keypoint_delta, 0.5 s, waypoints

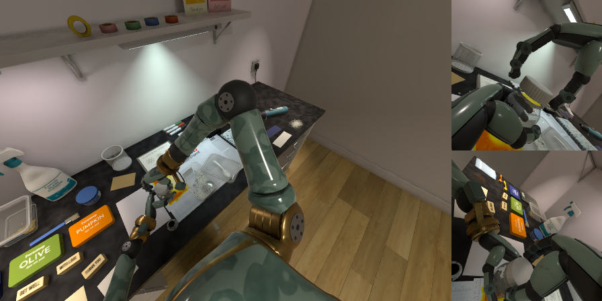R -224 479 234, -5 100 0, -99 -5 -10, 53, tips 13 7 105, 18 72 105, 4 72 105. L -202 530 251, 76 13 64, 64 5 -77, 18, tips 12 -24 102, 17 -57 103, 3 -53 103. Camera 1386, 0 76 64, 100 0 0

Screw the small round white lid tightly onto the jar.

R501499501495499504505499493t500500500i500501500m500500500 L500500500492499512510501489t504470488i500517495m501515493
